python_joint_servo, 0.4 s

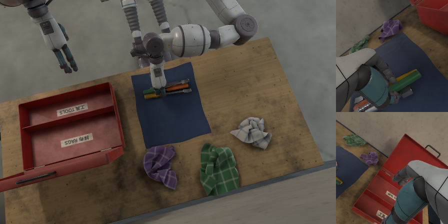R joints 55 104 19 126 -79 83 -140, 524 -399 1171, 0 0 -100, 100 0 0, 119, tips 21 -14 152, 30 130 154, 6 130 155. L joints 111 23 -78 122 43 -102 85, 639 -94 841, 0 0 -100, -100 6 0, 22, tips 21 -35 153, 29 -77 155, 6 -77 155. Torso joints 282. Base. Camera 1134 -157 2020, -29 6 -96, 31 95 -4
right.servo_j([0.959, 1.807, 0.331, 2.203, -1.386, 1.444, -2.446])
right.gripper.move(0.119)
right.move_thumb(0.021, -0.014, 0.152)
right.move_index(0.030, 0.130, 0.154)
right.move_middle(0.006, 0.130, 0.155)
left.servo_j([1.930, 0.405, -1.362, 2.133, 0.745, -1.777, 1.485])
left.gripper.move(0.022)
left.move_thumb(0.021, -0.035, 0.153)
left.move_index(0.029, -0.077, 0.155)
left.move_middle(0.006, -0.077, 0.155)
torso.move(0.282)
base.move(0.000, 0.000, 0.000)

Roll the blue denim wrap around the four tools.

left.gripper.move(0.030)
left.move_thumb(0.021, -0.032, 0.153)
left.move_index(0.030, -0.083, 0.154)
left.move_middle(0.006, -0.084, 0.155)
